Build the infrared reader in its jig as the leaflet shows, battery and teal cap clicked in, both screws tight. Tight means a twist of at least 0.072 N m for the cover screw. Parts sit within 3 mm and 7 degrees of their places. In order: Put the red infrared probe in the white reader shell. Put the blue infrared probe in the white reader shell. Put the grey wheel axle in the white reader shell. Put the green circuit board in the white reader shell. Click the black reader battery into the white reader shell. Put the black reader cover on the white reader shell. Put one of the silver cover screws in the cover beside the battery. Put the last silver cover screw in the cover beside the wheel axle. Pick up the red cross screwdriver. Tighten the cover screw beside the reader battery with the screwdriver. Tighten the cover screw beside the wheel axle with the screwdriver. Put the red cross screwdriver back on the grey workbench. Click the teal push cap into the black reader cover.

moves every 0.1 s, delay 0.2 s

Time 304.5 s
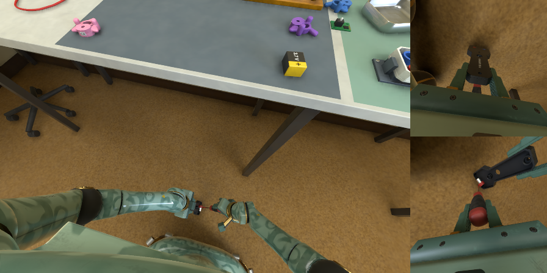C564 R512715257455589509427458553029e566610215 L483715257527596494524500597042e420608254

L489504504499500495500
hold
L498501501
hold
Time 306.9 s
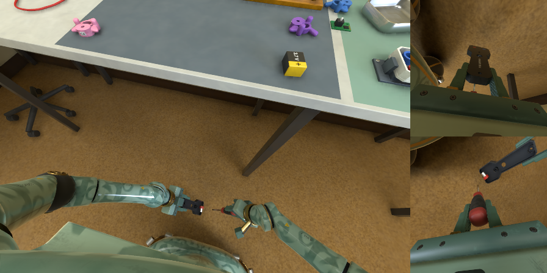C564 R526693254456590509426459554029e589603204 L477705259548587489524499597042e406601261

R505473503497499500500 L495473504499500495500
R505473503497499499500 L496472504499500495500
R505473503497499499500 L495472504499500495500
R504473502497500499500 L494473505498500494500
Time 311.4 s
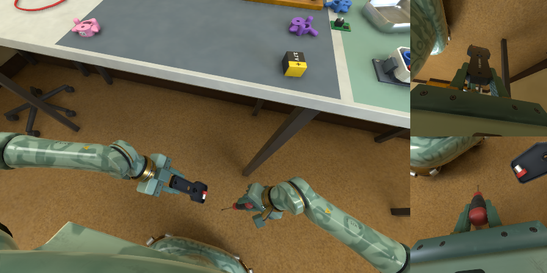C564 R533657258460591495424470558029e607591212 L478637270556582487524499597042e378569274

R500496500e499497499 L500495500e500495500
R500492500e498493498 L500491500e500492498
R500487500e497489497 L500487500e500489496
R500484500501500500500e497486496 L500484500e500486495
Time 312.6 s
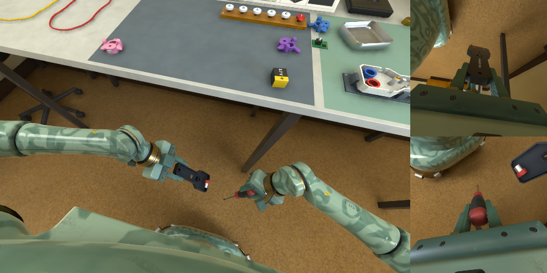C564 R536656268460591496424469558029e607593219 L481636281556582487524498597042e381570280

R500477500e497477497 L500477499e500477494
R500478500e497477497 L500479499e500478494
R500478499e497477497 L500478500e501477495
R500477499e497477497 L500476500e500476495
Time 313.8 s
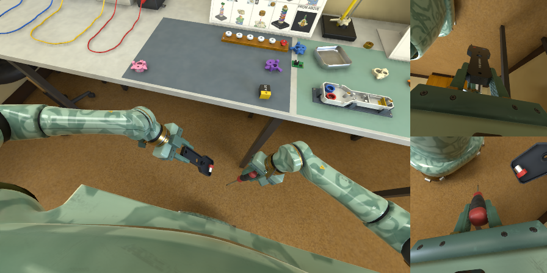C564 R540657284460591496424469558029e607593232 L485638297556582487524498597042e386572290

R500478499e496477498 L500478500e501477495
R500479499e496477498 L500478499e501478495
R500479499e497477498 L499478500e500478495
R500478499e497477498 L499478500e500478495
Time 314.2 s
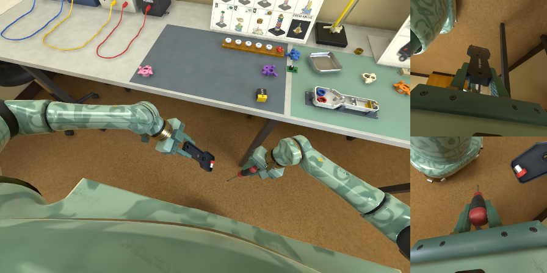C564 R541658289460591496424469558029e607593236 L486638301556582487524498597042e388572293

R500477500e497477498 L500478499e501478495
R500478500e496477498 L500478499e501478495
R500480499e496477498 L500479499e501479495
R500479499e497477498 L500478500e501479495
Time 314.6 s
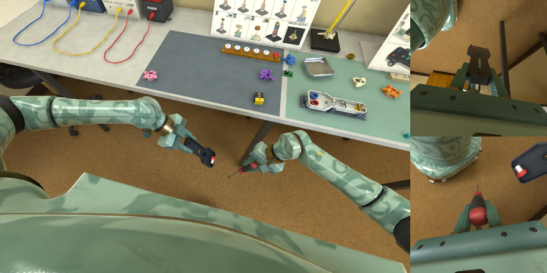C564 R542658294460591496424469558029e607593239 L487639306556582487524498597042e390572295

R500478500e497477499 L500478500e501479495
R500477500e497477499 L500478500e501479495
R500478500e497477499 L500479500e501479495
R500479499e497477499 L500479500e501479495
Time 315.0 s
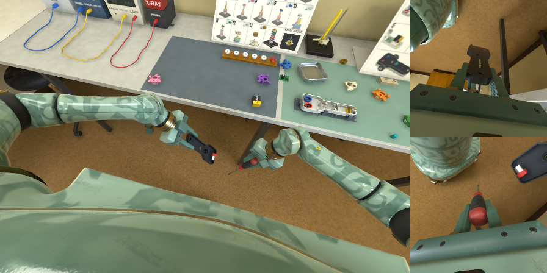C564 R543659297460591496424469558029e606592242 L488639310556582487525498597042e391572297

R500480499e496477499 L500480499e501480495
R500482499e495477499 L500482499499499500500e502481495
R500486499e495480500 L500485499e502483495
R500489499499500500500e497485500 L499489500e501489496
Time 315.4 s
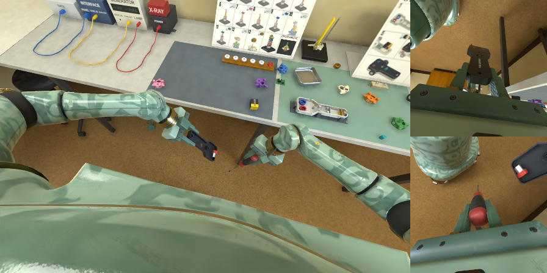C564 R544660301460591496424469558029e606592245 L489640314556582487524498597042e393573299

R500493500e499492501 L500493500e500495497
R500496500
R500498500
hold
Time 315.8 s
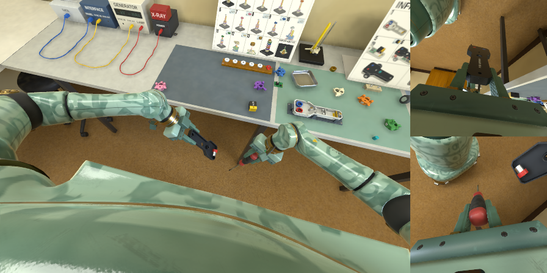C564 R544662303460591495424470558029e605591247 L490642315556582487524499597042e394573299

hold
R499482502501501501500 L497487502500502500500
R499465504502501502500 L495474506500504500500
R499451505502502503500 L494463509501505501500
R498445505502503504500 L493458510501506502500
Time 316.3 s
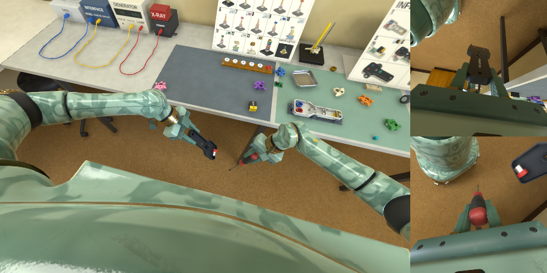C564 R544659303459591495425469558029e606590247 L489640315556582486525499597042e394572299

R498442506502503504500 L493454511501506502500
R498441507502502504500 L492453512500506501500
R498440507502502504500 L492453512500506501500
R497440507503502504500 L491453514500506502500
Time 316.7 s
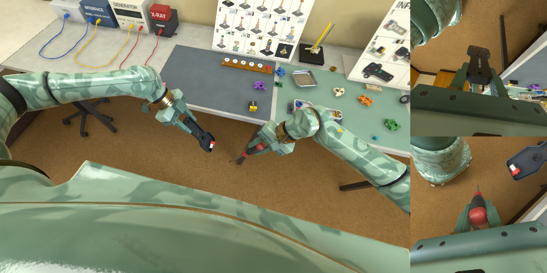C564 R544637305455589500428464560029e612583247 L486623320553583483532499595042e391564302

R497441508503503504500 L491456519501507502500
R495443511503504504500 L491461525501508502500
R488451521504505505500 L491469533501508502500
R481463531505506505500 L491478539501507502500
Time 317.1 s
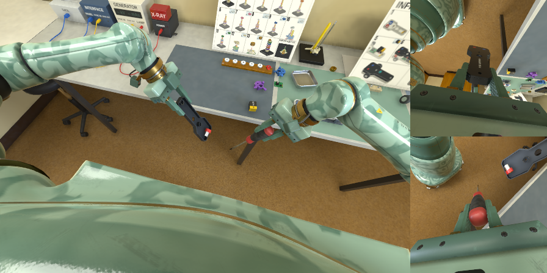C564 R543612308451587506432458560029e616575250 L483605326549585479541499591042e391555305

R475480539506508505500 L491488544501507502500
R473494544507509505500 L491495546502506502500
R472504545507509505500 L491499546502506502500
R473507543506509504500 L491500546502506502500
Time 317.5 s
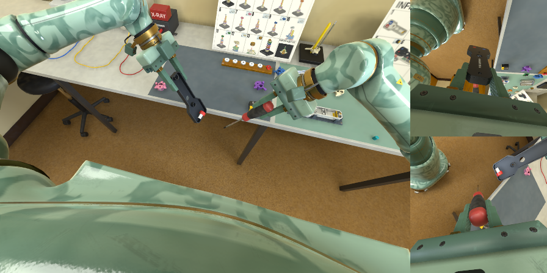C564 R536597320446583515441450563029e612573260 L479595342544586475551500586042e397550312

R476508536506508503500 L491500546502506502500
R482506527505506502500 L492501544502505502500
R490503515 L494501538502504502500
L495501528502503501500
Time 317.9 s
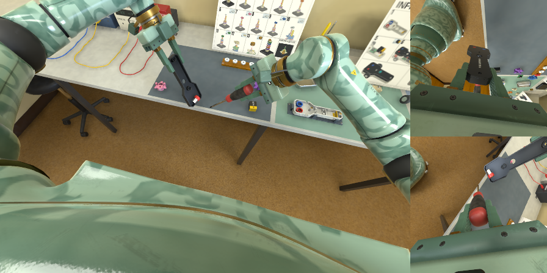C564 R524599337444578528452442565029e600577268 L475595361539588472559500581042e410549318

L497500515
L499500504501501501500
L499499500
R500500499
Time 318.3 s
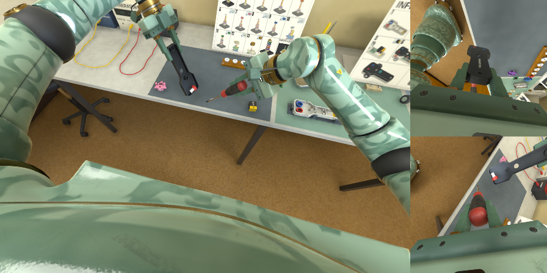C564 R522600341444577532454440565029e597578270 L473596374537588471563499578042e423547323

hold
hold
B501500500
B503497500
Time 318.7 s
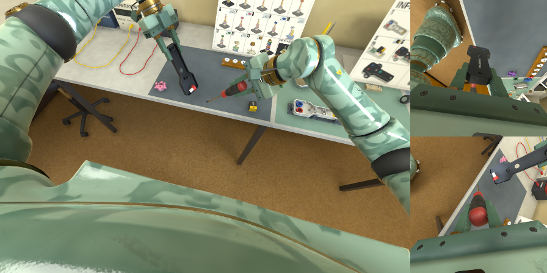C564 R522600341444577532454440565029e597578270 L473596374536589472563499577042e423547323

B507493500
B511490500
B515488500
L501500500 B518485501
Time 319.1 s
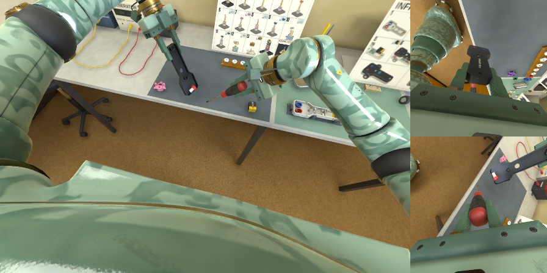C564 R522600341445577532454440565029e598578270 L473596374536589472563499577042e424547323

B520482501
B522481500
B523481500
B523480501
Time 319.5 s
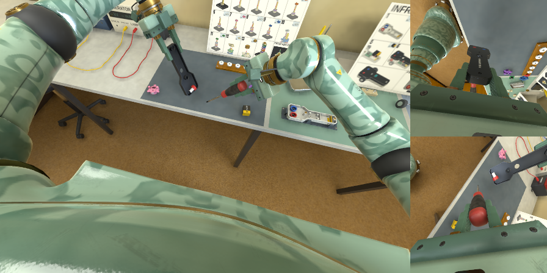C564 R522600341444577532454440565029e597578270 L473596374536589472563499578042e424547323

B522480501
B521481500
B519484500
B517486500
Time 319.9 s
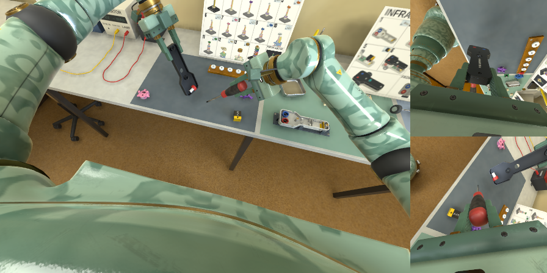C564 R522600341444577532454440565029e597578270 L473596374536589471563499577042e424547323

B513489500
B509492500
B505495500
hold
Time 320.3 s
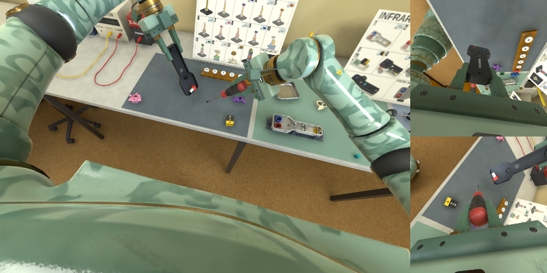C564 R522600341444577532454440565029e597578269 L473596374536589471563499577042e423547323

hold
hold
hold
hold
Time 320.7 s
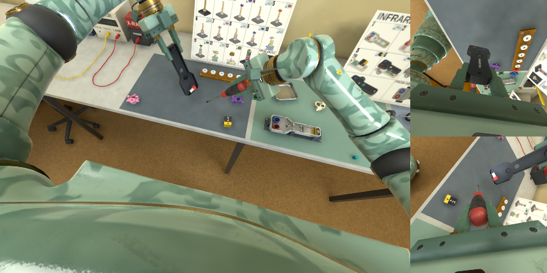C564 R522600341444577532454440565029e597578270 L473596374536589472563499577042e424547323

R497503503 L504505496503500503500
R493507507 L509511493506500507500
R491509509 L512515491507500509500
R492509510 L512514492507499509500
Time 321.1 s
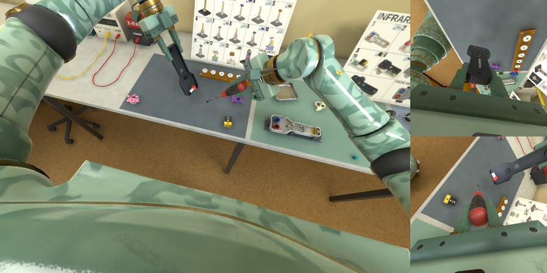C564 R521600342444577532454440565029e596578270 L473597374535590473563499578042e423547323

R492509509 L510511493506499507500
R492509509 L507508494504500505500
R492509509 L505507496503500503500
R492509510 L504506497502500503500
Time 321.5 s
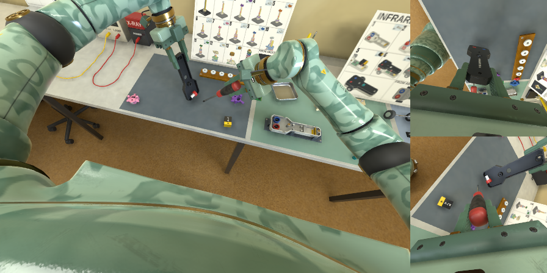C564 R518605346444577531454440565029e592579273 L478603370523596483563499578042e421549322

R492509509 L503505497502500503500
R493507508 L503504496
R496504504 L502502497501500501500
hold
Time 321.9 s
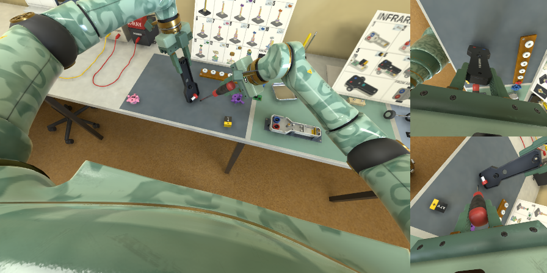C564 R514609350444577531454440565029e587580275 L480606369518597486563499578042e422550322

hold
hold
hold
R500500500 L502499498501500502500
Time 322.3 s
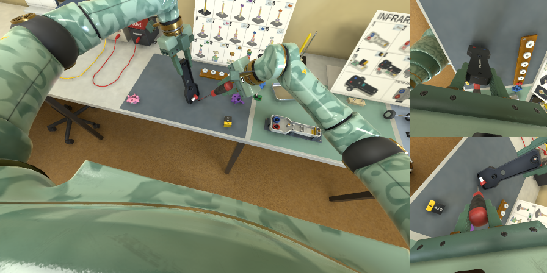C564 R513610351444577532454440565029e585580275 L481606369517598487563499578042e422550322

R500501500 L504500496502500503500
R499501500 L505500495503500504500
R499501499 L505500495503500503500
R499501499 L505500496503500503500
R500501500 L505501496503500503500
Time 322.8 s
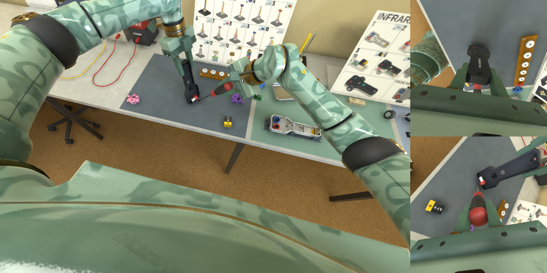C564 R513611352444577532454440565029e585580275 L482606367513599490563500578042e422550322

hold
hold
hold
L503500497502500502500
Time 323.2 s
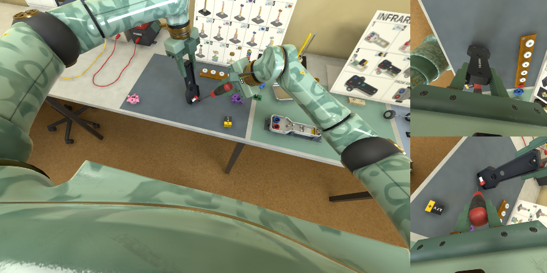C564 R513611352444577532454440565029e585581275 L484606366509599493563500578042e423549323

L506500494504500504500
L508500493505500505500
L508500494504500505500
L508499494504500505500
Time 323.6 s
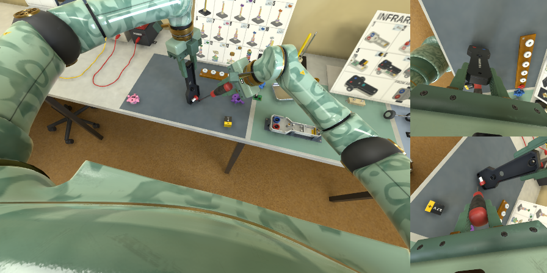C564 R513611352444577532454440565029e585581275 L485606365505600496563500578042e424549323

L508499493504500505500
L507499494504500505500
L506500494504500504500
L505500495503500504500
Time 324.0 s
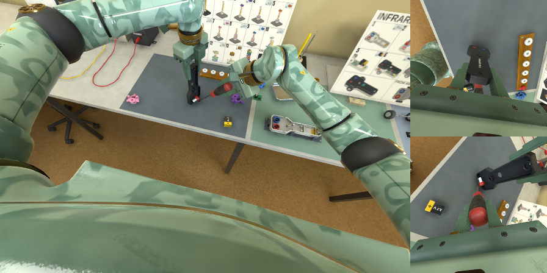C564 R513611352444577532454440565029e585581275 L488606363497600503563500578042e427547324

L503499497502500503500
L501499499
R499500499500500501500 L499499500
L498499501
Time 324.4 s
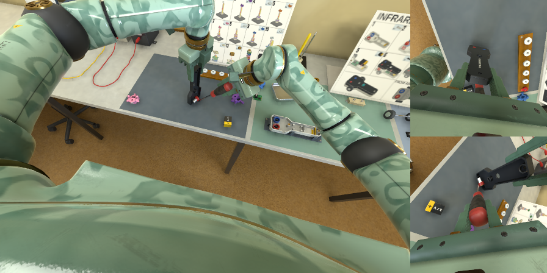C564 R513611352444577532454440565029e585581275 L490606361492599507563500578042e430546324

R500499499 L498499501
L498499501
L497499501
L497499502
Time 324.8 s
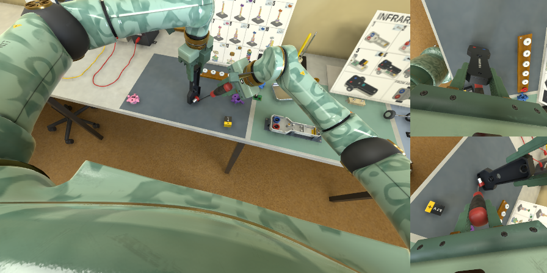C564 R513611352444576532454440565029e585581275 L490606361492599507563500578042e430546324

L497500502
L497500502
L497499501
hold
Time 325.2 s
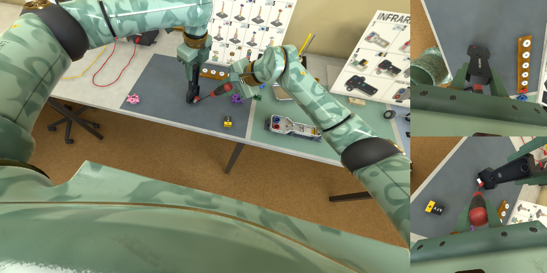C564 R513611352444576532454440565029e585581275 L489606362492599507563500578042e429546324

hold
L500499500
hold
L499498500
L494492504499500499500
L487484509498500497500
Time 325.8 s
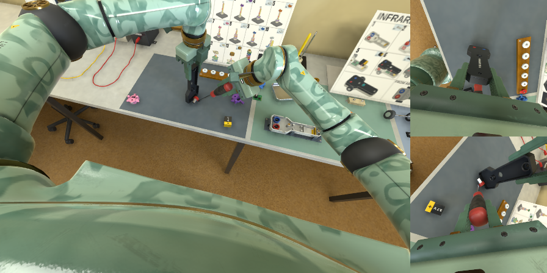C564 R513611352444576532454440565029e585581275 L488606363492599507563500578042e429546324

L483480513496500495500
L482479512496500495500
R501499499 L478482508500504497500
R502499498 L474488502506510501500
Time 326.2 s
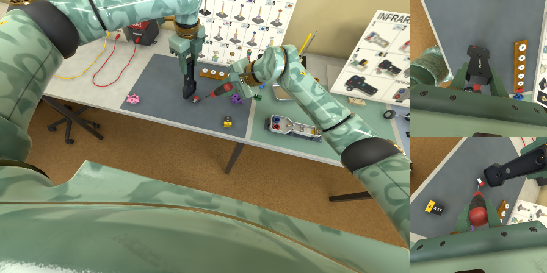C564 R513611352444576532454439565029e585581275 L483601366495600504563500577042e425544324

R503498496 L472498491513517505500
R505495495 L474508483518521509500
R509486492 L476513478521523511500
R513474489 L477514477521523512500
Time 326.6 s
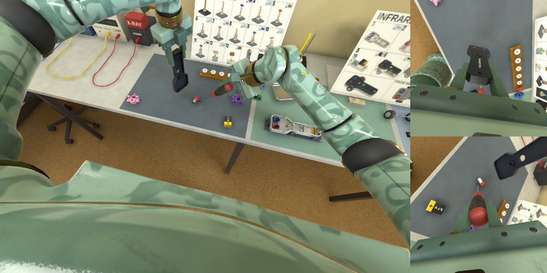C564 R514611351444576532454439565029e586581275 L473597367496599512573494568042e414543321

R516466486500498499500 L478513477521524511500
R516463483501494497500 L479514477522523511500
R512467479502483491500 L480516477524522510500
R507475476503472485500 L482518478525520509500
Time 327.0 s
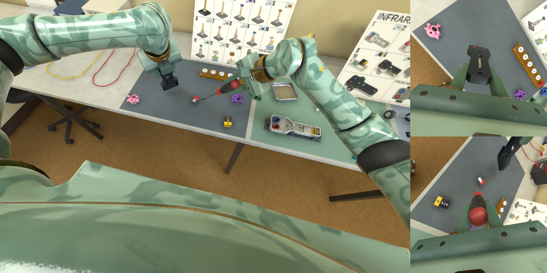C564 R519602347444577531454440565029e592578273 L463602358491589545593491537042e399548313

R502482477504465481500 L483521478527518507500
R500487478505462480500 L485524478529517504500
R499490480505462479500 L489527478531515502500e485521475
R499491481505462479500 L491530477532513500500e495526481
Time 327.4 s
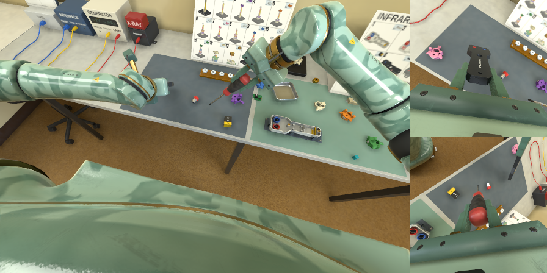C564 R522591338451586517425449541029e598564278 L455610349499566575600496506042e386556301

R499491482505461481500 L493532477533512498500e504532485
R499491483505460483500 L494531477531512497500
R499492485505460486500 L496528481523510498500
R499494486504459489500 L498526487515506499500
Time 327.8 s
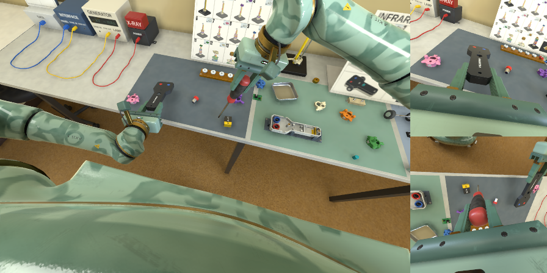C564 R522588330473596503404473489029e594547285 L451622340514527595599499485042e383566292

R498494487504454492500 L500523494507503499500
R497495486504450494500e494482503 L500520498
R497495487504447496500e495484502 L500512500
R498496488503447497500e496485501 L500504500
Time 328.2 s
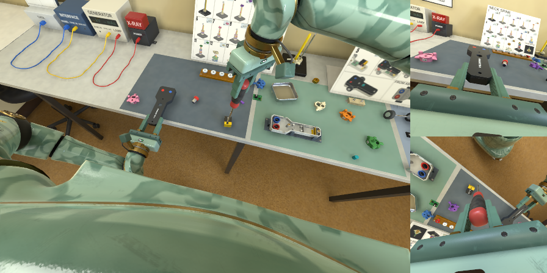C564 R521586324490599499426492433029e590536288 L450634334525503597597501475042e388578288

R497496488502447498500
R497496488501447499500
R497497489501446500500
R497497490500446500500
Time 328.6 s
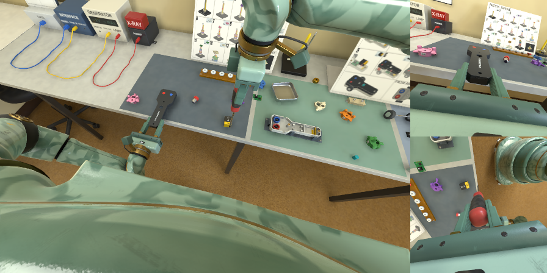C564 R520584319496600499493499400029e588529289 L450637334525503597597501475042e390580288

R497497489500447500500 L500500500501500500500
R497497489500447500500
R497498490500448501500e496492500
R498497491500450500500e497494500
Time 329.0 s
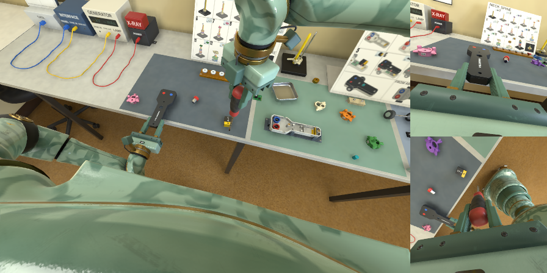C564 R519583314499600498565499424029e587523289 L450637334525503597597501475042e390580288

R498498492500457500500e496493500
R498498493499467500500
R499498496499482500500
R500499498500494500500 L500499499
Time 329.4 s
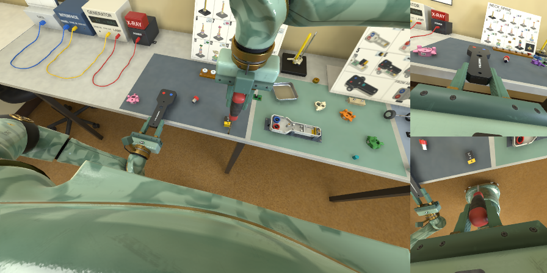C564 R518582311500600497599499485029e586520288 L450637334525502597597501475042e390580288

hold
hold
R500499500500500500500 L500505501
L500510501
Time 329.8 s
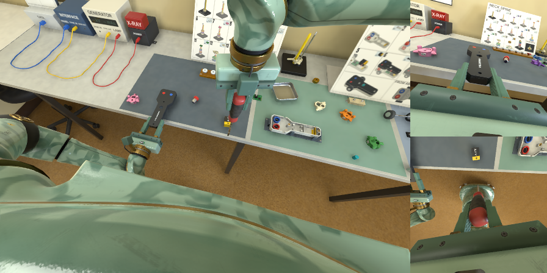C564 R518582310501600497600499501029e585518288 L450637334525502597597501475042e390580288

L501512501
L500511501
L500508501
L500506500
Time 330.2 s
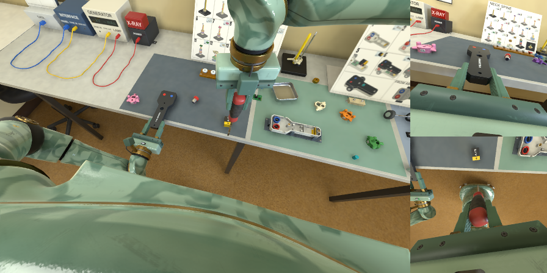C564 R518582310501600497600499501029e585518288 L450640334525502597597501475042e391582288

hold
hold
R500500500
hold
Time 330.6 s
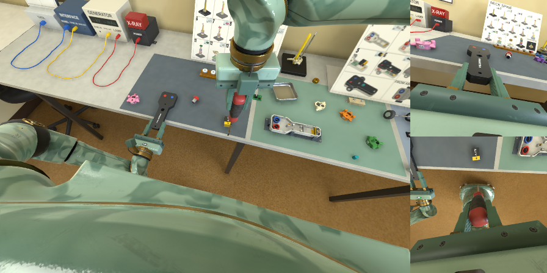C564 R518582310501600497600499501029e585518288 L450643335525501597597501475042e393584288

hold
L500502499
L500501499498500501518
hold
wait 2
